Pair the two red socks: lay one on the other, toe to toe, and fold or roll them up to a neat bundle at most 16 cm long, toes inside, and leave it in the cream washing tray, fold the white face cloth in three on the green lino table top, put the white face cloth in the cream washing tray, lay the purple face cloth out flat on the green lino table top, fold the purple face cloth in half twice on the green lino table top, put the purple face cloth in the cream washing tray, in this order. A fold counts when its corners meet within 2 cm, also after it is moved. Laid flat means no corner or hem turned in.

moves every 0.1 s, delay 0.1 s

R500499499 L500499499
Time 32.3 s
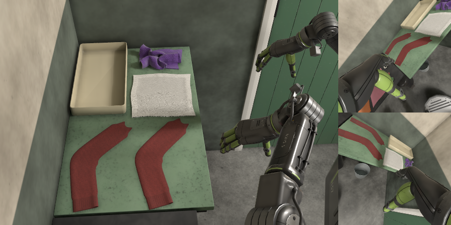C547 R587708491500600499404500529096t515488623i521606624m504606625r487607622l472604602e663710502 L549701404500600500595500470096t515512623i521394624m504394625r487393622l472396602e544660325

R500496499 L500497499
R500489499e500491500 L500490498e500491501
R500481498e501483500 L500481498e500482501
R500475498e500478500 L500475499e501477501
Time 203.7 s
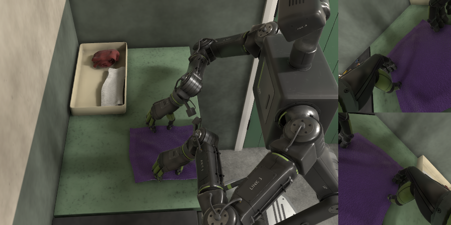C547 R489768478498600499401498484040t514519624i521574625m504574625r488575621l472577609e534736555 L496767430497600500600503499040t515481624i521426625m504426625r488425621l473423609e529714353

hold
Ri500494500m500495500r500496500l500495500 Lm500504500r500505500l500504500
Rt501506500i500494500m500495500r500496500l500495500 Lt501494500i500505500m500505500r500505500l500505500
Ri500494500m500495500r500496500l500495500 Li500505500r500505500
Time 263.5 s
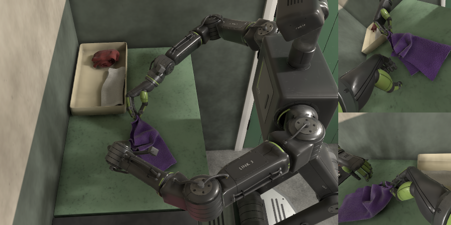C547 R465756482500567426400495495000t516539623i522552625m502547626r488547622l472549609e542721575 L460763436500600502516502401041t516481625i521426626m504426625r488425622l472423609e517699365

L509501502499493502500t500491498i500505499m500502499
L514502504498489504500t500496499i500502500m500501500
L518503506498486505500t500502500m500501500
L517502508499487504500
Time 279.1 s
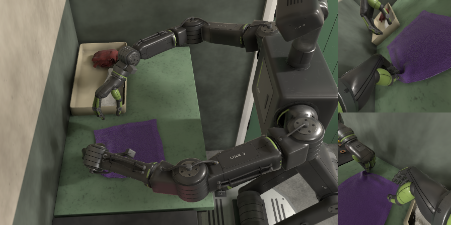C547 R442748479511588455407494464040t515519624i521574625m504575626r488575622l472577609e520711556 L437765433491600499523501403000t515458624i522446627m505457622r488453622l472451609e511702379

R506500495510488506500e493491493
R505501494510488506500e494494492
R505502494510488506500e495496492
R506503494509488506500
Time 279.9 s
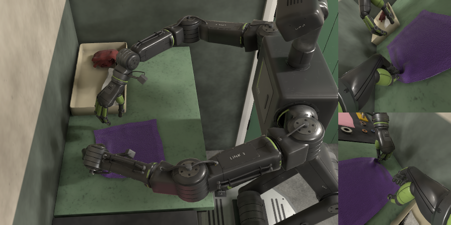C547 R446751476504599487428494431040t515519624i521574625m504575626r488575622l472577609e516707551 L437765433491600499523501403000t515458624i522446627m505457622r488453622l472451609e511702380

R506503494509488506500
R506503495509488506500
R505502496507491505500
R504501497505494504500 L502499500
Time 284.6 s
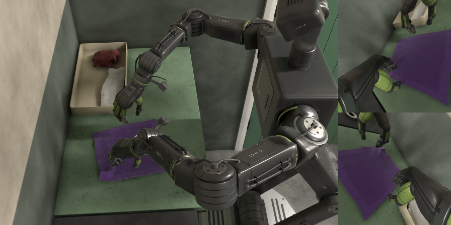C547 R461753480500600500421500439040t515519624i521574625m504575626r488575622l472577609e521705560 L464754432500600500587500450040t515481624i521426625m504425625r488425621l472423609e522676360

R506499504500504500500 L519497505500482500500
R506499503500504500500 L519497505500484500500
R505499502500503500500 L514497504500488500500
R504499502500502500500 L509499502500492500500
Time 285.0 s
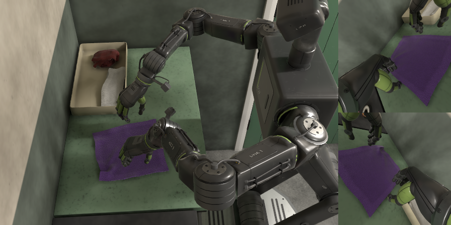C547 R464753481500600500417500444040t515519624i521574625m504575626r488575622l472577609e522705561 L472753434500600500597500474040t515481624i521426625m504425625r488425621l472423609e521677360

L505499500
L503499500500499500500
hold
hold
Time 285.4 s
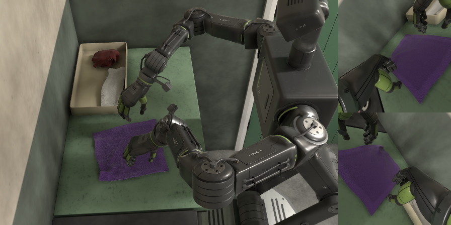C547 R464753482500600500416500445040t515519624i521574625m504575626r488575622l472577609e523705562 L474753434500600500598500481040t515481624i521426625m504425625r488425621l472423610e521677361

hold
hold
R493499498503498501500 L494500497498503499500
R483500496505496501500 L485501494495506499500
R473502493507494501500 L475502490493510499500e496493509
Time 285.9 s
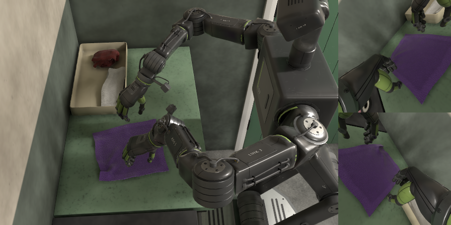C547 R462753482499600503417501444040t515519624i521574625m504575626r488575622l472577609e522705561 L472753433501600498598499478040t515481624i521426625m504425625r488425621l472423609e521677361

R466503492510492501500 L469503487491513498500
R463502491511491501500 L467502485490514498500
R463502491511491501500 L468502486489514498500
R464503492511491502500 L469502487489513498500
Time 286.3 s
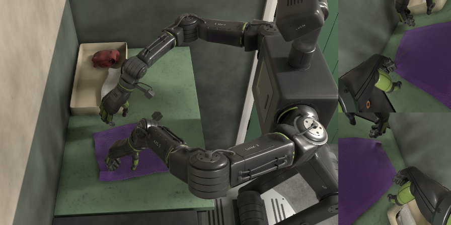C547 R447755478498599517425510435040t515519624i521574625m504575626r488575622l472577609e514703548 L458755427502599484592491461040t515481624i521426625m504425625r488425621l472423609e518675366

R466504492510491502500 L471504487490513499500
R474509494508493502500 L478510490492511499500
R484515497505496502500 L486516494495507499500
R493519500e498507485 L494518497497503500500e494511510
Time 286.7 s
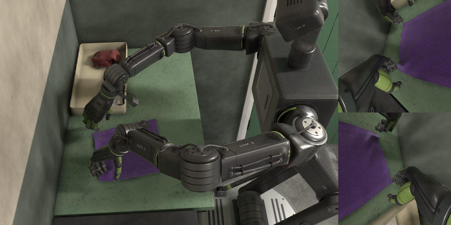C547 R433759476493595529433518428040t515519624i521574625m504575626r488575622l472577609e508702531 L446759422501596470583483448040t515481624i521426625m504425625r488425621l472423609e515677372

R499518501 L500517500e496507507
R502514501 L502513501
R502510501500500500500 L501510500
R501505503 L500505497
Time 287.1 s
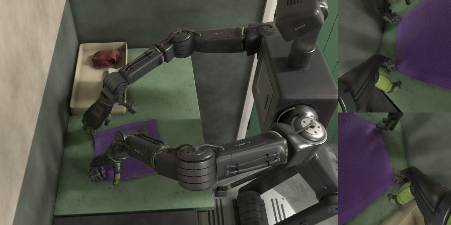C547 R432766476492595530433518428040t515519624i521574625m504575626r488575622l472577609e508706527 L445766422501595469583482447040t515481624i521426625m504425625r488425621l472423609e513682375

R501502506 L500501493
R501502511 L499501489
R500501513 L498500487i500499501
R500497511 L499496489
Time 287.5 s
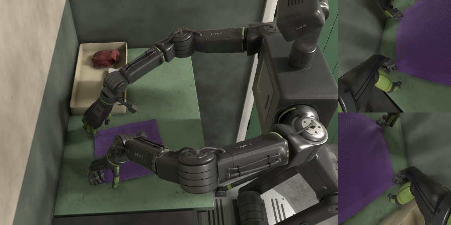C547 R431766478492595530433517428040t515519624i521575625m504575626r488575622l472577609e508706529 L445766419500595469583483446039t515481624i521426625m504425625r488425621l472423609e513682373

R501492507 L501491494
R504484504499501500500 L504483499501498500500
R509477501498503500500 L508477504502496501500
R517480500495507500500 L515481509505492502500
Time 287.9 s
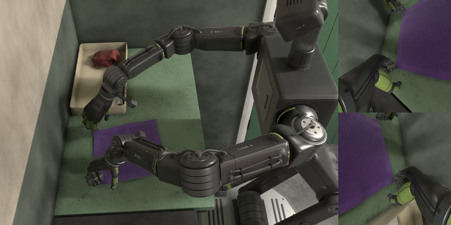C547 R432762480493595529432517428040t515519624i521575625m504575626r488575622l472577609e509705532 L445762416501595470584483448040t515481624i521425626m504425625r488425621l472423609e515680370

R523488500493510500500 L521488513507488502500e505491494
R526494501491511499500 L524493514508485502500e504492496
R527494501491511499500e509500524 L524494515508485503500
R527494501491511500500e508500521 L525495515509485502500
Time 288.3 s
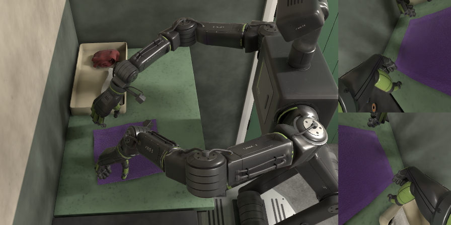C547 R442758480497598519422510438040t515519624i521575625m504575626r488575622l472577609e511703542 L454757422502598481592491463040t515481624i521425626m504425625r488425621l472423609e517676367

R526494500491511500500e510501521 L525494515509484502500
R527495500491511499500 L525495515509485502500
R526494500491511499500 L524495515508486502500
R521496500493509499500 L521496511507488502500
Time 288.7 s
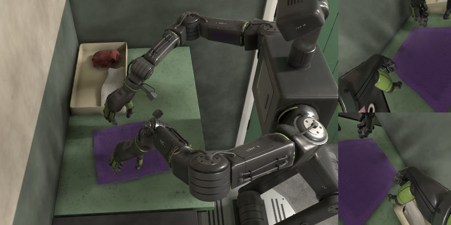C547 R453755479499600506413502451040t515519624i521575625m504575626r488575622l472577609e516704552 L464755429501600494599498484040t515481624i521425626m504425625r488425621l472423609e519675365

R515497500495506500500 L515497508505491501500
R509498499 L508499504503495500500
hold
R501499500500500499500 L501499500500500500500
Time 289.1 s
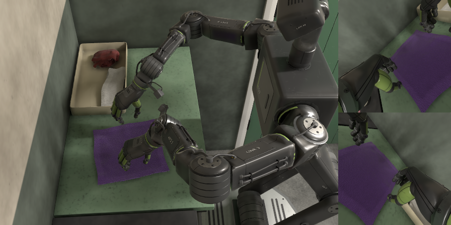C547 R458755479499600500410500457040t515519624i521575625m504575626r488575622l472577609e519705557 L469754432500600501600500495040t515481624i521425626m504425625r488425621l472423609e519677364

hold
hold
R498505500500503501500 L499505499500497501500
R496512501500505501500 L496512497500493501500
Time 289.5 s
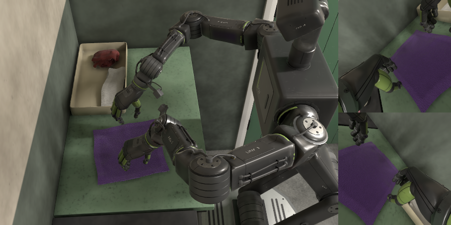C547 R458755479500600500409500458040t515519624i521575625m504575626r488575622l472577609e519705557 L469755432500600500600500496040t515481624i521425626m504425625r488425621l472423609e519676364

R494520501500507501500 L493519495500489501500
R492523501499508502500 L492522495500487502500e491514512
R495521501499506502500 L495520496499491502500e492512512
R499516501500503501500 L499516498e496510505
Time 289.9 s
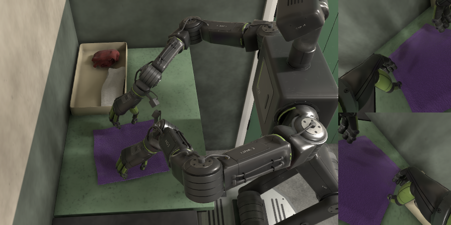C547 R455764480498600499405498468040t515519624i521575625m504575626r488575622l472577609e519710554 L466763430498600500599502512040t515481624i521425626m504425625r488425621l472423609e516682367

R501511500 L501512499500499500500e498508502
R502508500 L501507500
L501503500
R501503500 Li500500499
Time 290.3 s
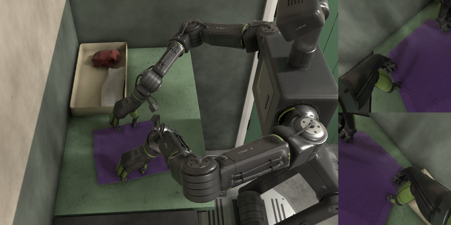C547 R455768480497600500405497469040t514519624i521575625m504575626r488575622l472577609e519713553 L466768430498600500599502514040t514481624i521425626m504425625r488425621l472423609e515685369

Rt501500500m501499499
Lt501500500
Rt501504500i500495500m500495500r500495500l500495500 Lt501495500i500504500m500505500r500504500l501504500
hold
Ri500495500r500495500l500495500 Lm500505500r500504500l500504500
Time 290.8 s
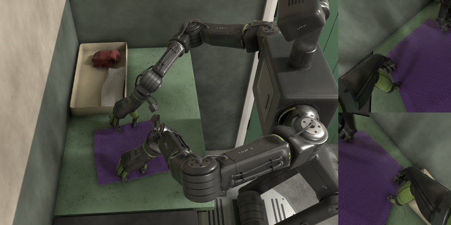C547 R455768480498600500405498470039t514519624i521574625m504573625r488574622l472576609e519713553 L466768430498600500599502514040t514481624i521426625m504426625r488426621l472424610e515685369

Rt501505500i500495500m500495500r500495500l500495500 Lt501494500i500504500m500505500r500504500l500504500
Ri500495500m500495500r500495500l500495500 Li500504500m500505500r500504500l500504500
Rt501505500i500494500m500495500r500495500l501495500 Lt501499500i500504500m500505500r500504500l500505500
Rt501501500i500494500m500494500r500495500l501495500 Li500504500m500505499r500504500l500505500
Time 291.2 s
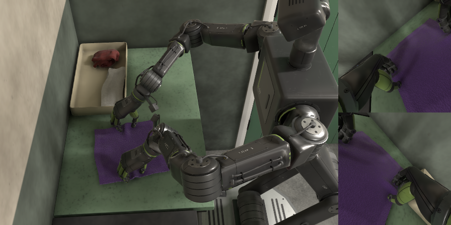C547 R455768480498600500405498469033t514520624i521568626m504568626r488567622l472569609e519713553 L466768430498600500599502513033t514479625i521431625m504432626r488431621l473430610e515685369

Ri500494500m500494500r500495500l500495500 Li500504500m500506499r500504500l500506500
Ri500493500m500494500r500495500l500495500 Li500504500m500505500r500504500l500506500
Ri500493500m500494500r500495500l500495500 Li500505500m500504500r500504500l500506500
Ri500492500m500494500r500495500l500495500 Li500505500m500504500r500504500l500506500
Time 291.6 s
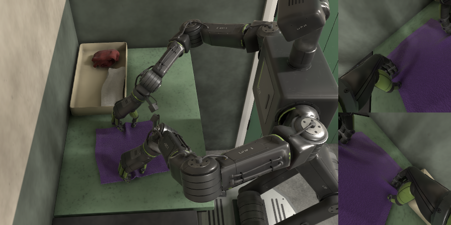C547 R454768480498600500405498469028t514519625i521562626m504562626r488561622l472563609e519713553 L465768430498600500599502514028t514481625i521435625m504439625r488436621l472436610e515685369

Ri500492499m500494499r500495500l500495500 Li500505500m500505500r500504500l500506500
Ri500491499m500494499r500495500l500495500 Li500505500m500505500r500504500l500506500
Ri500491499m500494500r500495500l500495500 Li500505500m500505500r500504500l500506500
Ri500492498m500495500r500494500l500495500 Li500506500m500505500r500504500l500506500
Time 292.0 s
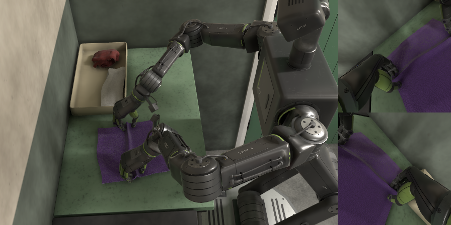C547 R454768480497600500405497469021t514519625i521555626m504555625r488555622l472556609e519713553 L465768430498600500599502514023t514481625i521441626m504444625r488441621l472444610e515685369

Rm500495500r500494500l500494500 Li500506500m500505500r500504500l501505499
Rt501511499m500498499 Li500506500m500505500r500504500
Rt502527494i499490496m501495497 Li500507499m500505500r500504500
Rt504540486i498483492m501491495 Lt501493500i500504499m500501500r500507500l500501500
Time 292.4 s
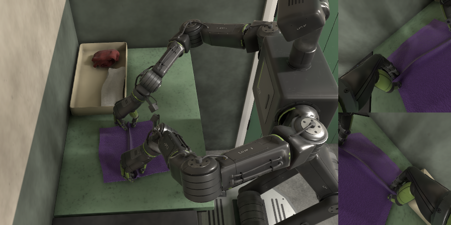C547 R455768480498600500405498469013t514520625i521547625m504549625r488548622l472550610e519713553 L465768430498600500599502514017t514480625i521447626m504449626r488446621l473450609e515685369

Rt505541483i497480490m501489495 Lt502478495i499509496m500504497
Rm501489495 Lt504463489i498516493m500508496
Rt505537483m501489495 Lt506456482i498520490m501511494
Rt505538482 Lt505463483
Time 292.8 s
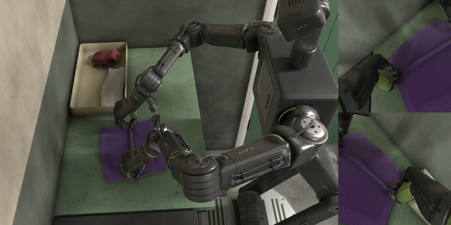C547 R455768480498600500405498469001t515531624i521545624m504547625r488547622l472549609e519713553 L466768430498600500599502513002t515470623i521454624m504453624r488453621l473451609e515685369

Lt505462482i497520489m502510495
Lt505462482
Lt505461482
Rt505538482
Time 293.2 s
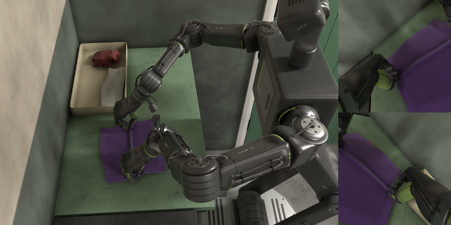C547 R455768480498600500405498469001t515531624i521546624m504547625r488547622l472549609e519713553 L466768430498600500599502513000t515468624i521453624m504455624r488453621l473451609e515685369

Rt505538483
R501500500t503528489i499491495m500498497r499506501l498506501 Lt505461481
R501499500t501506498i500512501m499514500r499516501l498517501
R500498500t500489501i500523502m500527502r499524500l500524500
Rt499484501i500526500m500523500r500519500
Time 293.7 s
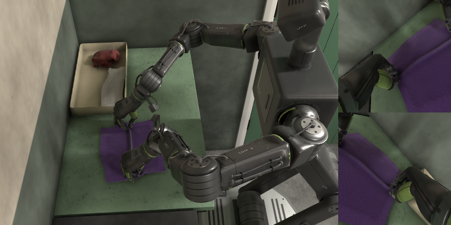C547 R455768480498600500405498469004t515534623i522552625m504555625r487557623l470559610e519713553 L466768430498600500599502513000t515468624i521453625m504454625r488453621l473451609e515685369

Rt499483501i499523499m501519499r501509499
R501498500i499516498m501511498r501506499l501506499
R501497500t500495500i499505500m500503500
R501497500i500498501m500498501
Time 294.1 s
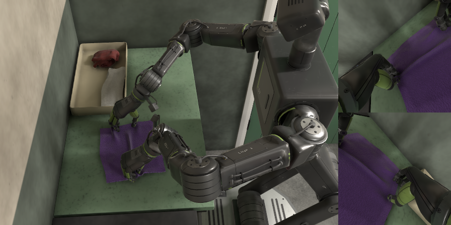C547 R455767480498600500405498469046t515518624i520579624m505579624r487573622l472575609e519713553 L466768430498600500599502513000t515468624i521453625m504454625r488453621l473451609e515685369

R501497500t501508500i500497501m499500501r500501500
Rt502520498i500494500m500498500
R500497500t502529493i500490498m500496498
R500496500t502523493i500489498m500494498r500498500l500498500
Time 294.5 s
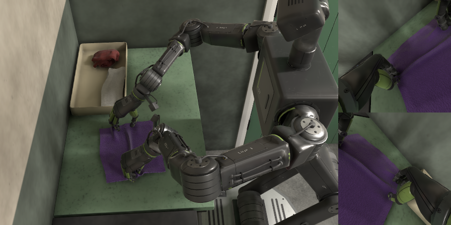C547 R455766480498600500405498469025t516534622i520572625m504575625r487575622l472577609e519712553 L466768430498600500599502513000t515468624i521453625m504454625r488453621l473451609e515685369

R500496500t499485503i501502501m500499501r501500500l501500500
R499497499t498477506r500501500
R498499499r500501500l500501500
R498502499i500502500e498497498
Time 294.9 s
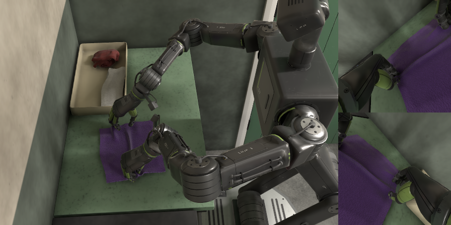C547 R454766480498600500405498469035t515524624i521573626m504574625r488575622l473577609e519712553 L466768430498600500599502513000t515467624i521453625m504454625r488453621l473451609e515685369

R500505500t500497500
R500506500
R501506500
R501504500
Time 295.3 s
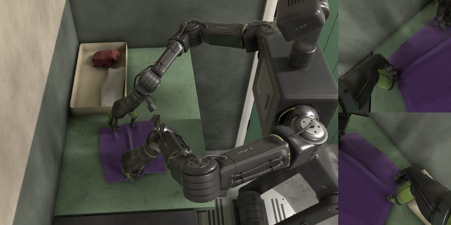C547 R453768480498600500405498469040t515519625i521574625m504574626r488575622l472577609e518712553 L466768430498600500599502513000t515467624i521453625m504454625r488453621l473451609e515685369

hold
hold
Rt501506500i500495500m500494500r500495500l500494500
hold
Ri500495500m500494500r500495500l500494500
